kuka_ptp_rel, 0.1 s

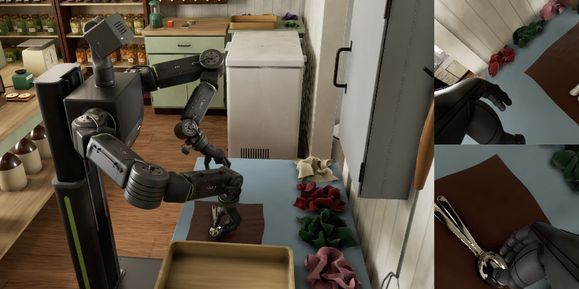R joints 85 48 -109 101 85 -65 41, 445 -189 799, -59 -6 -81, 78 24 -58, 18, tips 14 25 104, 19 57 105, 6 54 104, -9 35 50, -18 34 44. L joints 103 23 -131 135 33 -79 129, 404 66 847, 9 0 -100, -100 0 -9, 45, tips 13 -10 104, 20 -68 105, 5 -68 105, -8 -34 56, -18 -33 50. Torso joints 674. Base. Camera 596 -1253 1675, -13 87 -47, 99 13 -3

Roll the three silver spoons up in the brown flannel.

R: PTP_REL {A1 1.11, A2 0.97, A3 -0.32, A4 2.07, A5 -2.20, A6 0.38, A7 2.94}
R: GRIP(27.2)
R: SET_thumb({thumb_x -0.3, thumb_y -1.0, thumb_z 0.3})
R: SET_middle({middle_x -0.1, middle_y 1.3, middle_z 0.2})
R: SET_ring({ring_x 0.0, ring_y -0.7, ring_z 2.2})
L: PTP_REL {A1 0.09, A2 0.04, A3 0.05, A4 0.05, A5 0.10, A6 0.01, A7 -0.05}
L: GRIP(44.6)
